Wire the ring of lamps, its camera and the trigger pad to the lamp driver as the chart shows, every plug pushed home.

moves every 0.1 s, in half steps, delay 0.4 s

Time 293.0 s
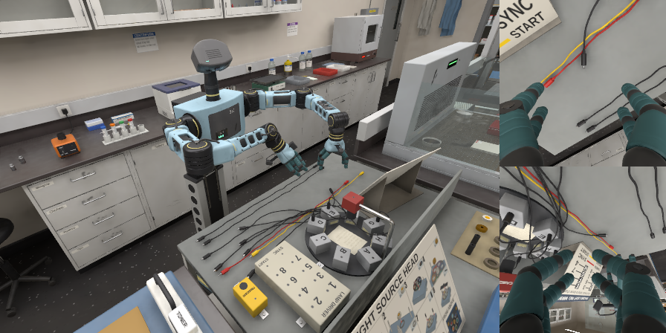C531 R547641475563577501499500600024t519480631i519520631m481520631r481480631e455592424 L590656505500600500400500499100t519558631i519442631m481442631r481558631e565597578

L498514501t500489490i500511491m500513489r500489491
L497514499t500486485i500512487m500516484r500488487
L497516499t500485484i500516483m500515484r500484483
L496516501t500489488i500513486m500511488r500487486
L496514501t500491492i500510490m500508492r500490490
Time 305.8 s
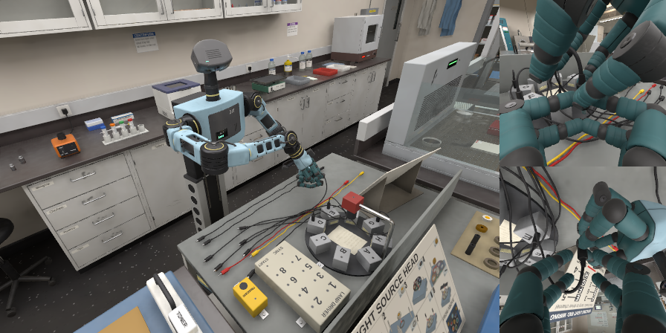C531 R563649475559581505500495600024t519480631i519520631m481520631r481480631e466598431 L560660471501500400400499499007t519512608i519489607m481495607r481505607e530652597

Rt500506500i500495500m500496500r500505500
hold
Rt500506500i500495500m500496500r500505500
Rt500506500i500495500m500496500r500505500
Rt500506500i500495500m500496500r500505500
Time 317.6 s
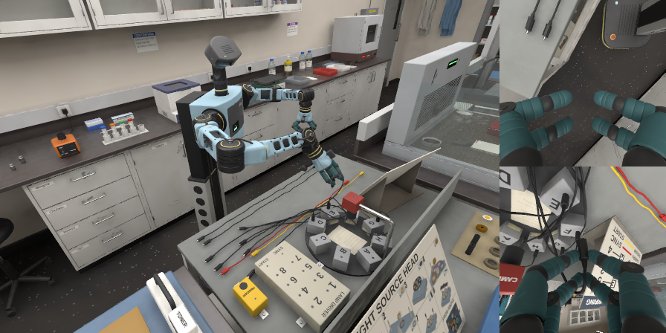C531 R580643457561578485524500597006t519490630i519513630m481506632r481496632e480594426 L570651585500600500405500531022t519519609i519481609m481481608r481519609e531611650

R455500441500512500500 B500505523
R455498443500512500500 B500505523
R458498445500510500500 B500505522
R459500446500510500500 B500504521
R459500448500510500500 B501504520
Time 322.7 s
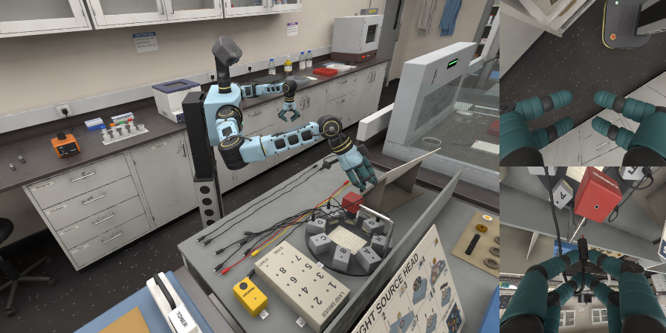C531 R588617409557578475541500591006t519490630i519513630m481506632r481496632e484595434 L555651631500600500400500499022t519519609i519481609m481481608r481519609e498613680

R502612470
R503616472500504500500
R502610474e523514507
R499576484
R497536492497502499500
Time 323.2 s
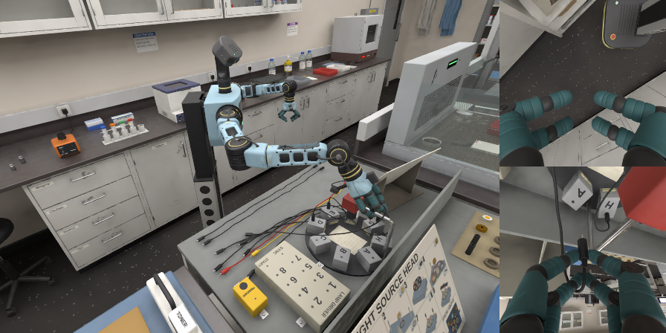C531 R591636394555578471547500588006t519490630i519513630m481506632r481496632e488597434 L555651631500600500400500499022t519519609i519481609m481481608r481519609e498613680

hold
hold
R497498503
hold
hold
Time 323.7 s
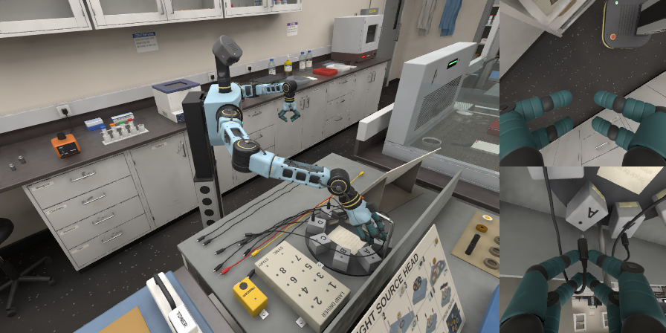C531 R592653389555578470548500588006t519490630i519513630m481506632r481496632e492599435 L555651631500600500400500499022t519519609i519481609m481481608r481519609e498612680

hold
hold
hold
hold
hold
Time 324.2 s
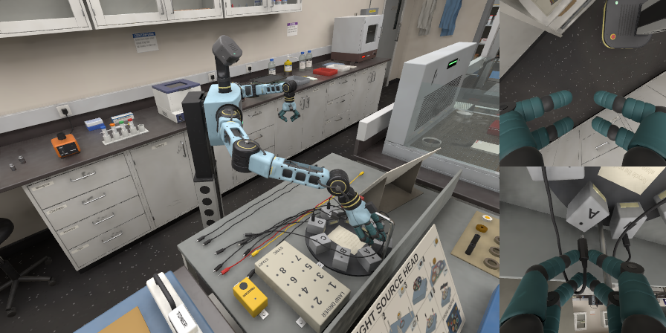C531 R592653389555578469548500588006t519490630i519513630m481506632r481496632e491599435 L555651631500600500400500499022t519519609i519481609m481481608r481519609e498612680

hold
hold
hold
hold
hold
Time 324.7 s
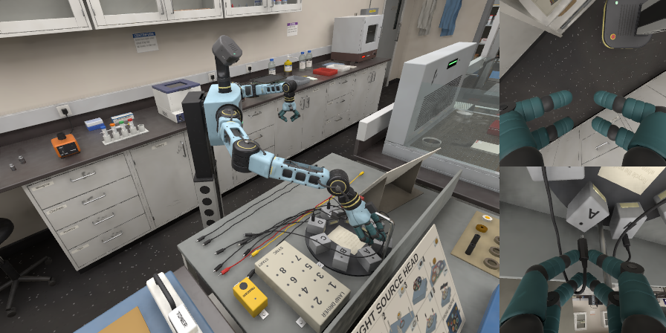C531 R592653389555578469548500588006t519490630i519513630m481506632r481496632e491599435 L555651631500600500400500499022t519519609i519481609m481481608r481519609e498612680

hold
R497516499505500496500
R498532494508500493500
R499540490509500490500
R501536489508500491500
R501528491
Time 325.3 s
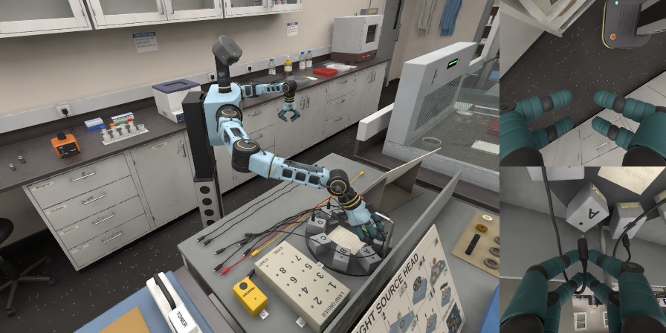C531 R592653389555578469548500588006t519490630i519513630m481506632r481496632e491599435 L555651631500600500400500499022t519519609i519481609m481481608r481519609e498612680

R504520494503500497500
R506512498
R506506498
R506504498
R506504498
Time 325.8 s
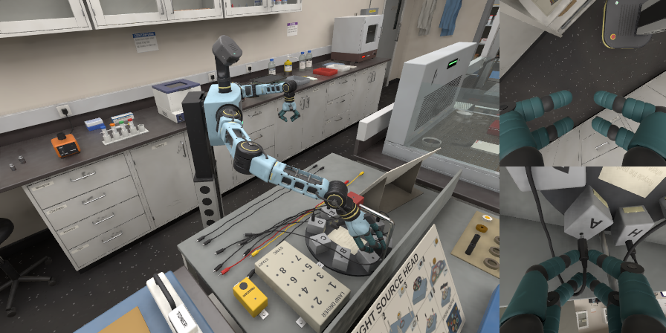C531 R593661387559576474548492587006t519490630i519513630m481506632r481496632e494602436 L555651631500600500400500499022t519519609i519481609m481481608r481519609e498612680

R506504498
R506504498
R504504499
R501506502
R497506503
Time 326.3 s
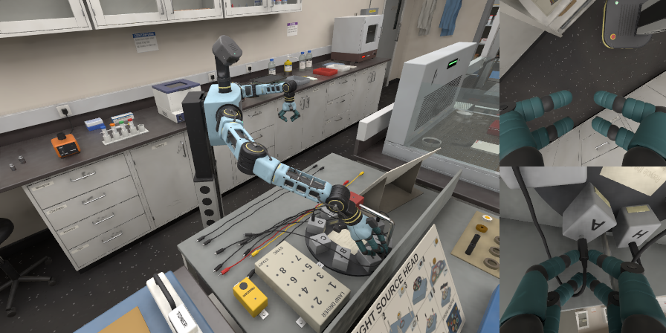C531 R595664386560576475548491587006t519490630i519513630m481506632r481496632e497603437 L555651631500600500400500499022t519519609i519481609m481481608r481519609e498612680

R497508503
R497508503
R497508503
hold
hold
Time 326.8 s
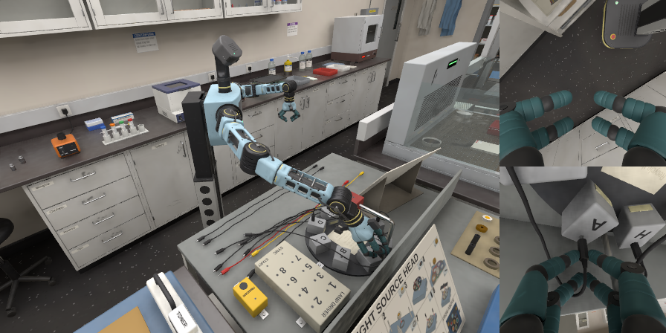C531 R596665386560576475548491587006t518490630i519513630m481506632r481496632e499604438 L554651631500600500400500499022t519519609i519481609m481481608r481519609e498612680

hold
R500510500
R501514497
R501518497
R502522499
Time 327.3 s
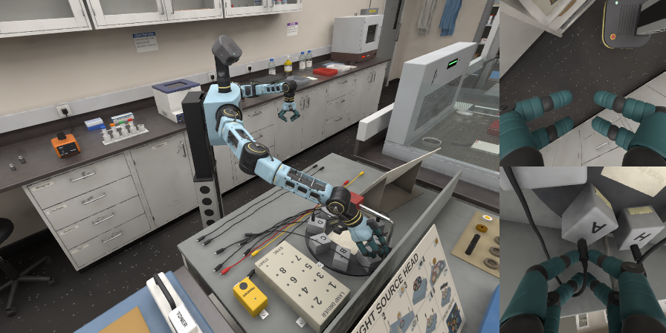C531 R595665386560576475548491587006t518490630i519513630m481506632r481496632e499604438 L554651631500600500400500499022t519519609i519481609m481481608r481519609e498612680

hold
hold
R500508500
R498504501
R498498501
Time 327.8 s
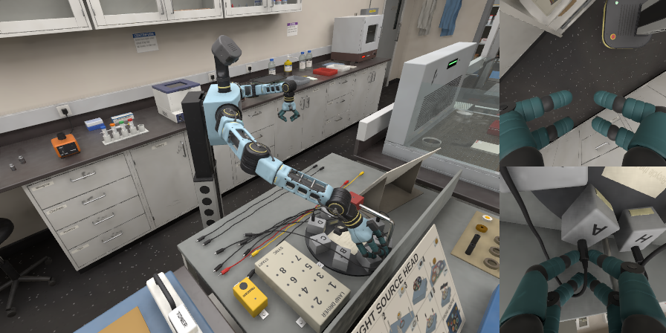C531 R596667386560576475548491587006t518490630i519513630m481506632r481496632e500605439 L554651631500600500400500499022t519519609i519481609m481481608r481519609e498612680

R496494501
R496494501
hold
hold
hold
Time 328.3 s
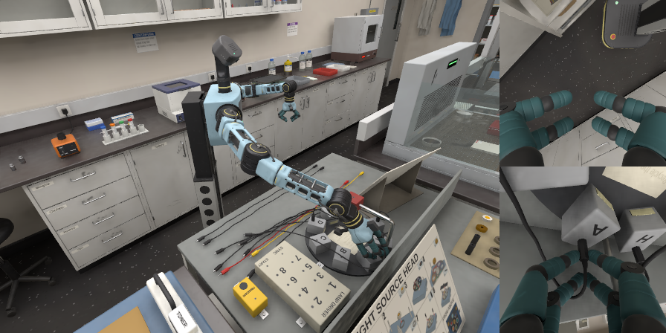C531 R596666386560576475548491587006t518490630i519513630m481506632r481496632e500605439 L555651631500600500400500499022t519519609i519481609m481481608r481519609e498612680

hold
R497496503t500522487i500466477m500465472r500535471 L532504502500512500500
Rt500510495i500480490m500482488r500517487 L566510501500522500500
Rt500495500i500499498m500505497r500493497 L591514501500530500500
Rt500490502i500507501m500514500r500484500 L597514501499532498500
Rt500490501i500508501 L597514499499532498500
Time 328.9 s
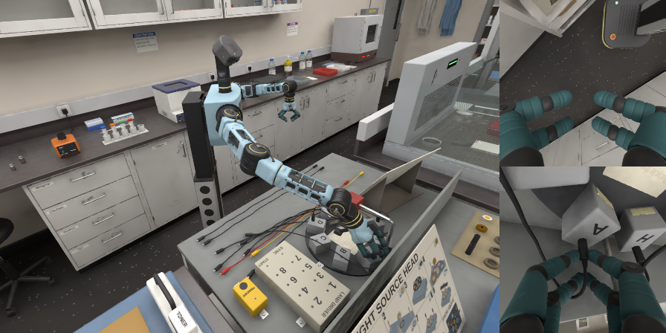C531 R596666386560576475548491587006t519490630i519513630m481506632r481496632e499605438 L555651631500600500400500499022t519519609i519481609m481481608r481519609e498612680

R494498502i500508501r500488501 L594512498501532497500
R491498503t500498500i500503500r500492500 L594512498501532497500
R487496506r500494500 L590512497501532496500
R484490508t500501500i500499500 L561508498501522496500
R478480510 L528504501
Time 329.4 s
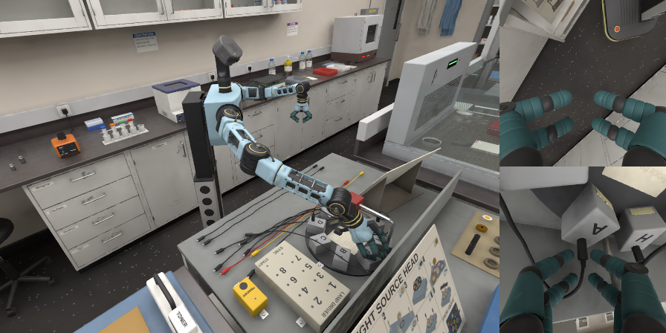C531 R596666386560576475548491587022t519480631i519519631m481517631r481484631e499605438 L576654631498600499402499522022t519519609i519481609m481481608r481519609e511616671

R471462514
R467446515
R464428519r500499500 L497498503
R462420524500498500500r500500501
R462416543500488500500r500501500
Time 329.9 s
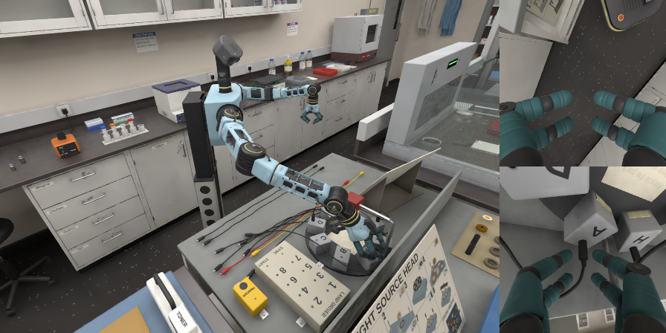C531 R593665387560576474548491587024t519480631i519520631m481519631r481478631e495603437 L590656630499600500408499538022t519519609i519481609m481481608r481519609e521615661

R462416563498476501500r500502500
R463418578498470501500
R464420586498468501500r500502500
R466422587498466501500
R467428589498466501500
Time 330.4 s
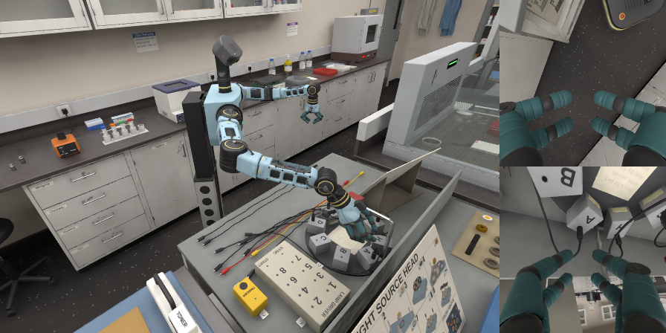C531 R584647394561576477543492590024t519480631i519520631m481519631r481478631e478596433 L590656630500600500408500538022t519519609i519481609m481481608r481519609e521615661

R471436594501468502500
R475446599501470502500i500503501e473500503
R482460608500470500500e480504503
R487472612500472500500
R489482616500474500500
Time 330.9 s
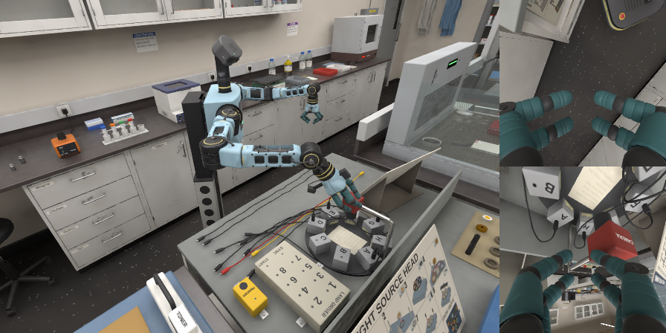C531 R577631411565575489522495597022t519480631i519518630m481519631r481480631e467593433 L590656630500600500408500538022t519519609i519481609m481481608r481519609e521615661

R492486619500474500500
R490490621498476501500
R492490621499476503500
R492492621501476502500
R493490623500474500500
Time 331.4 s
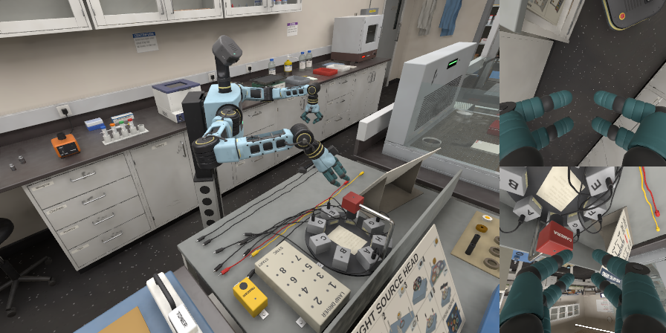C531 R573624436565576502502496600024t519480631i519520631m481519631r481480631e461593434 L590656630500600500408500538022t519519609i519481609m481481608r481519609e521615661

R491492623500474500500
R490492621500476500500
R492492621500476500500
R492490621500476500500
R492490619498476501500
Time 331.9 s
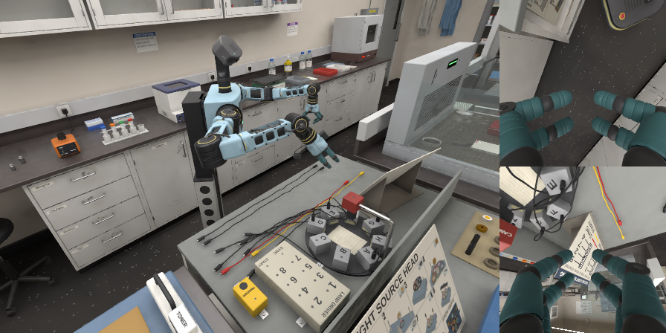C531 R572623463564576513484497599024t519480631i519520631m481519631r481480631e464593433 L590656631500600500408500538022t519519609i519481609m481481608r481519609e521615661

R490490620498476501500
R490492620500476500500
R492494619500476500500
R493500616500476500500e591504520 Le503500497
R494508614500478500500e591502526
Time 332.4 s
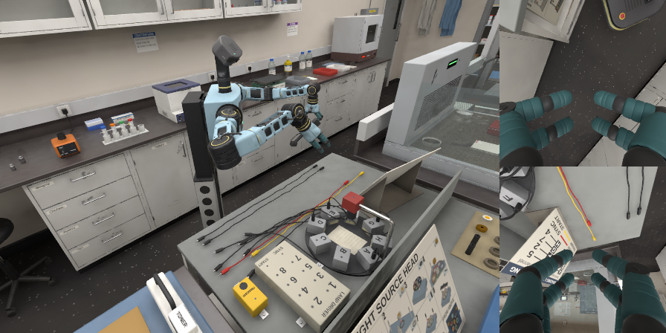C531 R570621490560577523466498594024t519480631i519520631m481519631r481480631e475594433 L590656631500600500408500538022t519519609i519481609m481481608r481519609e521615661

R495520611500480500500
R497532609500482500500
R500542606500484500500
R501550603500484500500
R503554602500486500500
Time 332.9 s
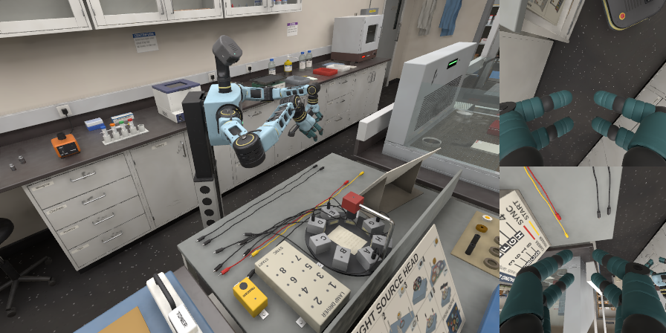C531 R568621517555577532450499587024t519480631i519520631m481519631r481480631e495595436 L590656631500600500408500538022t519519609i519481609m481481608r481519609e521615661

R501556603500486500500
R503556602499486498500e571526565
R500554595499486498500e560524566
R498536564e539518546
R498518530e518510521
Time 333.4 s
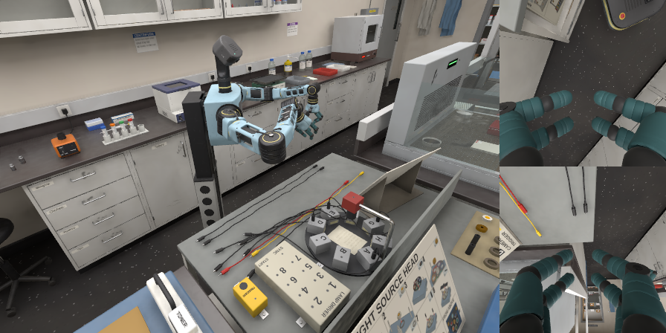C531 R569632541550578538440500580024t519480631i519520631m481519631r481480631e515599447 L590656631500600500408500538022t519519609i519481609m481481608r481519609e521615661

hold
hold
hold
hold
hold
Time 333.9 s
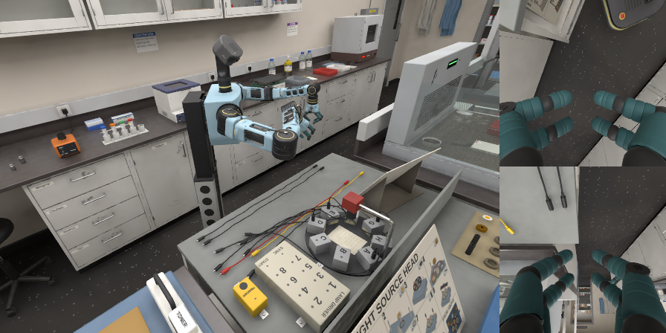C531 R569640557547578541434500575024t519480631i519520631m481519631r481480631e527604460 L590656631500600500408500538022t519519609i519481609m481481608r481519609e521615661

L499498503
R498498501 L501498502
hold
hold
hold
B500500499
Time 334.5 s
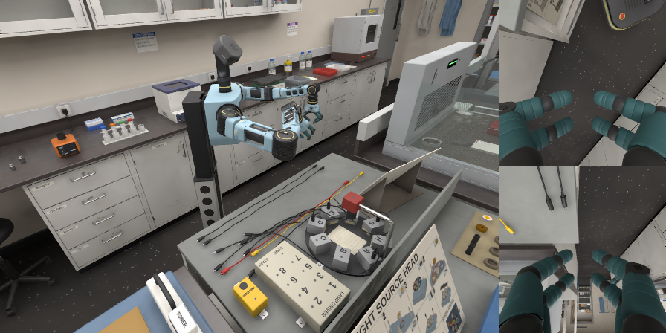C531 R569640557547578541434500575024t519480631i519520631m481519631r481480631e527604460 L590656631500600500408500538022t519519609i519481609m481481608r481519609e521615661

B499498492
B497495478
B495492462
B492489449
B491487439
B490486433
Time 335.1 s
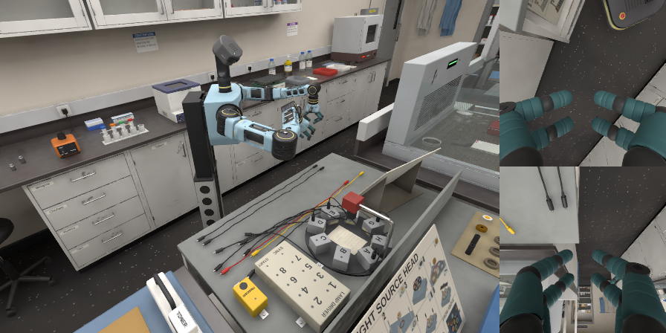C531 R569640556548578541435500576024t519480631i519520631m481519631r481480631e526604459 L591656630500600500408500539022t519519609i519481609m481481608r481519609e522615660

B490485431
B490486433
B491487439
B493489449
B495492461
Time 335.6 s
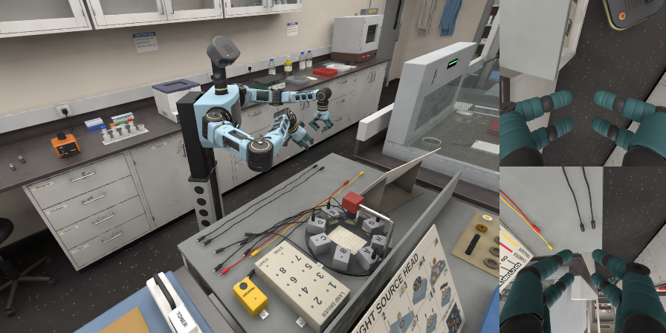C531 R561640527555578530451500587024t519480631i519520631m481519631r481480631e500604441 L598656594500600500418500557022t519519609i519481609m481481608r481519609e536615638

B496495476
hold
hold
hold
L499500503
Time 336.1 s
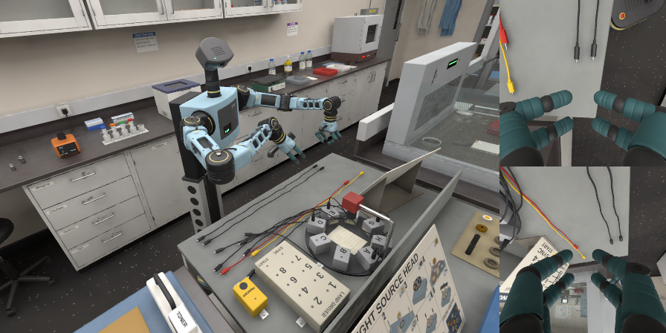C531 R547640498560578518471500596024t519480631i519520631m481519631r481480631e469604427 L597656556500600500432500573022t519519609i519481609m481481608r481519609e546615613

hold
hold
R477500482 L495538497
R464502470 L494580496
R468502473502498499500 L492608494
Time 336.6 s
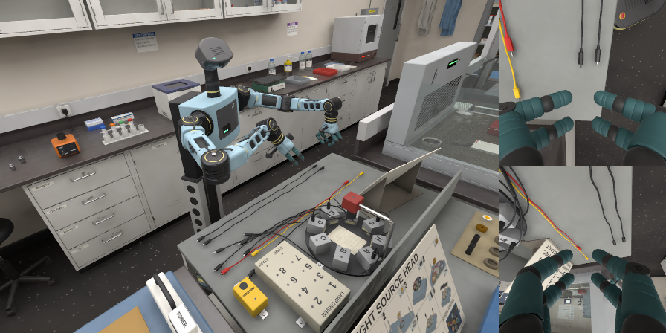C531 R546640497560578517472500596024t519480631i519520631m481519631r481480631e467604427 L597656555500600500433500574022t519519609i519481609m481481608r481519609e547615611

R482500485 L492606494
R494500496500500500500 L494574496
L497536499
hold
R496498501
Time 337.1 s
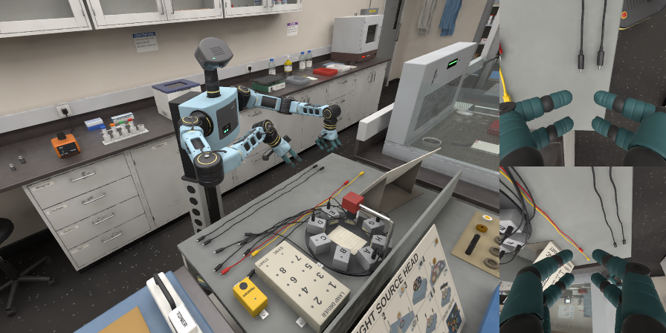C531 R542641493561578518472500596024t519480631i519520631m481519631r481480631e461604424 L597668554500600500433500574022t519519609i519481609m481481608r481519609e545619610

hold
hold
hold
L494522489500502500500
L490542478502504499500
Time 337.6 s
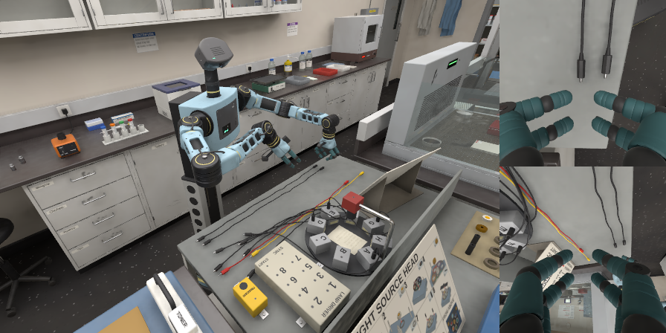C531 R541641492561578518472500596024t519480631i519520631m481519631r481480631e460604423 L596677553500600500433500574022t519519609i519481609m481481608r481519609e544623610

L490552476501504497500
L491546480499504498500
L494536487
L497528492
L501520496
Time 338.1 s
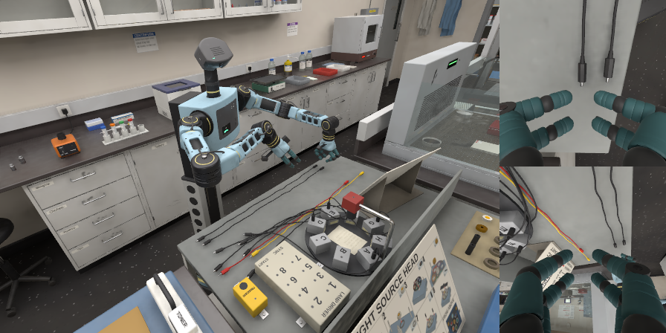C531 R541641492561578518472500596024t519480631i519520631m481519631r481480631e460604423 L596681551500600500433500575022t519519609i519481609m481481608r481519609e544624608

L503516495
L503512495
L501512497
L499508498
hold
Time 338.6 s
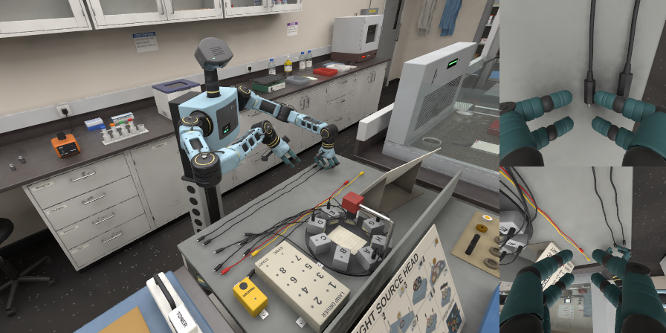C531 R541641492561578518472500596024t519480631i519520631m481519631r481480631e460604423 L595689548500600500435500576022t519519609i519481609m481481608r481519609e543627604

hold
hold
Lt500496501i500504501m500504501r500496501
hold
Lt500495500i500505500m500505500r500495500
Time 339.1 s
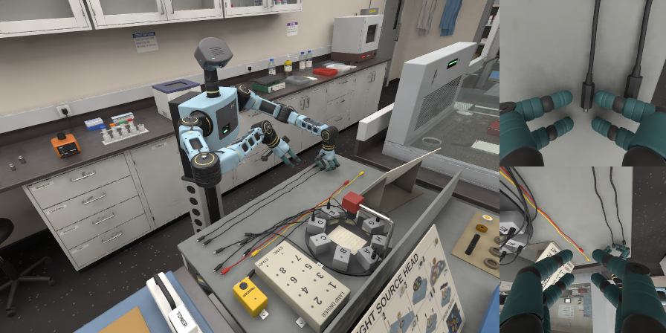C531 R541641492561578518472500596024t519480631i519520631m481519631r481480631e460604423 L596691547500600500435500576022t519519609i519481609m481481608r481518609e543628603

Lt500495500i500505500m500505500r500495500
Lt500495500i500505500m500505500r500495500
Lt500501500i500500501m500505500r500495500
Lt500502500i500499500m500505500r500495500
Lm500505500r500495500
